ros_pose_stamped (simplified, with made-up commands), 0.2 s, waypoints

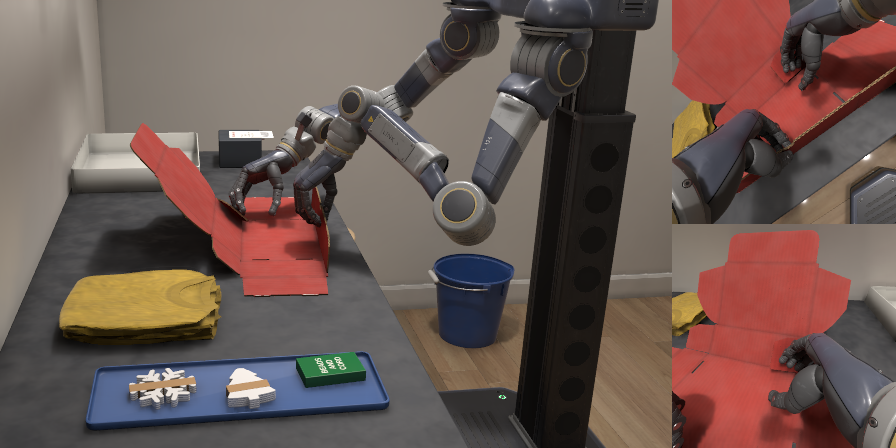R 561 -61 819, 11 61 -78, 99 -12 5, 45, tips 15 16 125, 22 76 125, 4 77 125, -12 78 122, -28 80 109. L 443 42 833, -20 2 -98, -97 13 20, 0, tips 16 -42 123, 21 -55 124, 4 -55 124, -13 -53 121, -28 -54 109. Base. Camera 690 1540 1355, -17 -93 -33, -98 17 3
right_pose: {position: {x: 0.5607, y: -0.0605, z: 0.8194}, orientation: {x: -0.700, y: -0.634, z: -0.262, w: 0.199}}
right_gripper: {position: 0.0455}
right_thumb: {thumb_x: 0.0152, thumb_y: 0.0161, thumb_z: 0.1245}
right_index: {index_x: 0.0215, index_y: 0.0760, index_z: 0.1254}
right_middle: {middle_x: 0.0040, middle_y: 0.0772, middle_z: 0.1250}
right_ring: {ring_x: -0.0122, ring_y: 0.0785, ring_z: 0.1216}
right_little: {little_x: -0.0280, little_y: 0.0803, little_z: 0.1090}
left_pose: {position: {x: 0.4434, y: 0.0421, z: 0.8330}, orientation: {x: 0.656, y: -0.747, z: -0.076, w: 0.069}}
left_gripper: {position: 0.0000}
left_thumb: {thumb_x: 0.0156, thumb_y: -0.0420, thumb_z: 0.1226}
left_index: {index_x: 0.0209, index_y: -0.0552, index_z: 0.1243}
left_middle: {middle_x: 0.0042, middle_y: -0.0548, middle_z: 0.1236}
left_ring: {ring_x: -0.0126, ring_y: -0.0532, ring_z: 0.1208}
left_little: {little_x: -0.0278, little_y: -0.0543, little_z: 0.1094}
base: {forward: 0.0000, left: 0.0000, turn_left: 0.000}

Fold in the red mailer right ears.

right_pose: {position: {x: 0.5461, y: -0.0760, z: 0.8265}, orientation: {x: -0.700, y: -0.633, z: -0.264, w: 0.198}}
right_gripper: {position: 0.0465}
right_thumb: {thumb_x: 0.0150, thumb_y: 0.0155, thumb_z: 0.1246}
right_index: {index_x: 0.0214, index_y: 0.0770, index_z: 0.1254}
right_middle: {middle_x: 0.0041, middle_y: 0.0782, middle_z: 0.1251}
right_ring: {ring_x: -0.0123, ring_y: 0.0781, ring_z: 0.1216}
right_little: {little_x: -0.0279, little_y: 0.0810, little_z: 0.1090}
left_pose: {position: {x: 0.4428, y: 0.0417, z: 0.8287}, orientation: {x: 0.657, y: -0.746, z: -0.081, w: 0.072}}
left_thumb: {thumb_x: 0.0194, thumb_y: -0.0671, thumb_z: 0.1104}
left_index: {index_x: 0.0199, index_y: -0.0404, index_z: 0.1178}
left_middle: {middle_x: 0.0048, middle_y: -0.0486, middle_z: 0.1209}
left_ring: {ring_x: -0.0119, ring_y: -0.0492, ring_z: 0.1194}
left_little: {little_x: -0.0277, little_y: -0.0552, little_z: 0.1094}
base: {forward: 0.0003, left: 0.0007, turn_left: 0.001}
